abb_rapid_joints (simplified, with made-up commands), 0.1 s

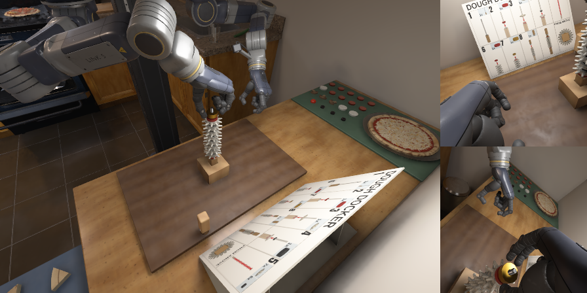R joints 23 90 -72 71 108 -79 -40, 521 -10 280, -1 0 -100, 3 100 0, 33, tips 14 23 124, 24 71 125, 6 71 125, -10 41 65, -22 39 59. L joints 79 81 -100 120 64 -45 56, 440 192 158, 0 -41 -91, -100 0 0, 30, tips 16 -16 107, 16 -78 108, 6 -44 74, -10 -40 66, -22 -39 59. Torso joints 583. Base. Camera 878 -225 584, -57 39 -72, 55 84 2
T_ROB_R: MoveAbsJ [23.1,90.1,-71.6,70.8,107.7,-79.1,-39.8], v10, fine, tool0;
T_ROB_R: g_MoveTo 33.4;
T_ROB_R: Set_thumb [14.4,22.6,124.1];
T_ROB_R: Set_index [24.0,70.9,125.3];
T_ROB_R: Set_middle [6.4,71.1,124.8];
T_ROB_R: Set_ring [-9.6,40.6,65.5];
T_ROB_R: Set_little [-21.7,39.4,59.0];
T_ROB_L: MoveAbsJ [79.4,80.7,-100.1,120.3,63.6,-44.6,56.2], v10, fine, tool0;
T_ROB_L: g_MoveTo 29.5;
T_ROB_L: Set_thumb [16.1,-16.2,107.0];
T_ROB_L: Set_index [16.2,-77.8,107.6];
T_ROB_L: Set_middle [6.0,-43.6,74.2];
T_ROB_L: Set_ring [-9.7,-40.5,66.0];
T_ROB_L: Set_little [-21.6,-39.4,59.2];
Set_torso [582.7];
Set_base [0.0,0.0,0.0];

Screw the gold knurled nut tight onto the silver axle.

T_ROB_R: MoveAbsJ [13.9,90.8,-70.8,53.8,114.8,-94.7,-69.2], v800, fine, tool0;
T_ROB_R: g_MoveTo 33.6;
T_ROB_R: Set_thumb [13.8,23.2,124.1];
T_ROB_R: Set_ring [-9.6,40.2,64.9];
T_ROB_R: Set_little [-20.7,39.3,59.9];
T_ROB_L: MoveAbsJ [79.5,80.6,-100.3,120.3,63.4,-44.4,56.1], v30, fine, tool0;
T_ROB_L: Set_thumb [15.7,-16.1,106.9];
T_ROB_L: Set_index [15.8,-78.1,107.7];
T_ROB_L: Set_middle [6.0,-43.7,73.4];
T_ROB_L: Set_ring [-9.8,-40.5,65.4];
T_ROB_L: Set_little [-21.5,-39.3,59.3];
Set_torso [584.4];
